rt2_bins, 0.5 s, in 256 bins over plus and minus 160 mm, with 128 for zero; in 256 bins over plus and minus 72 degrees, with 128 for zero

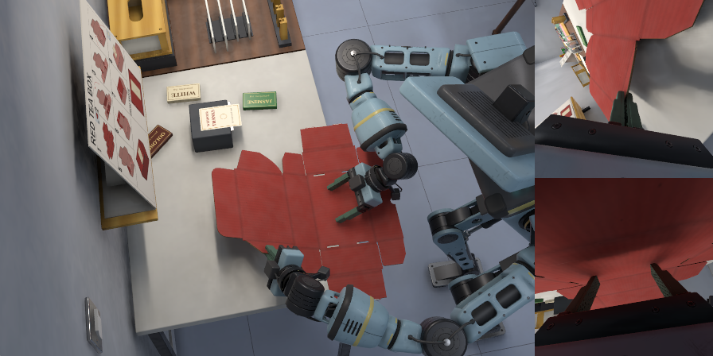R 500 -69 818, 76 0 -65, 0 100 0, 89. L 704 74 903, 25 -82 -52, 41 58 -71, 2. Base. Camera 766 784 2468, -5 -51 -86, -98 18 -5

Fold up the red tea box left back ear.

0 128 128 128 128 128 128 48 76 132 161 122 76 106 255 128 128 128
